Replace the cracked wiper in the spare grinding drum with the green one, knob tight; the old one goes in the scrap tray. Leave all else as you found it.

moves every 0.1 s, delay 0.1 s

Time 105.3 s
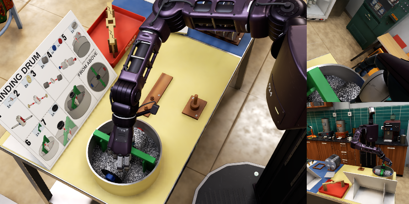C557 R478765374500600500484500401067t520496604i520576605m505576605r492534555l482533550e509706455

R480500495500490500500t495508501
R481500506500490500500t493504500
R487500515500490500500t492500500
R495500521500490501500t492496500
R505501525500490501500t493492500
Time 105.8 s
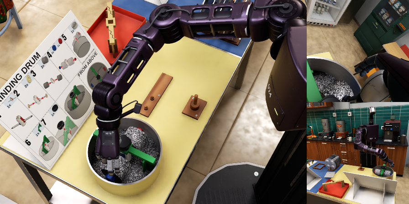C557 R470765374500600500499500400050t514513605i520576605m505576605r492534555l482533550e508708447

R516501522501490500500t498489499e506498519
R526501516501490500500t502488499e506497519
R531500505501490499500t508490500
R532500494500491499500t512497501
R527500482500491499500t514502502
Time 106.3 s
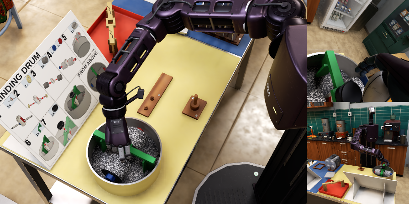C557 R477766382499600500516500401068t503495603i520576605m505576605r492534555l482533550e510708455

R519500473500491500500t511508501
R506500472501490500500t504510501
R493500477501490500500t499510500
R485500486500490500500t496507500
R480500496500490500500t494503500
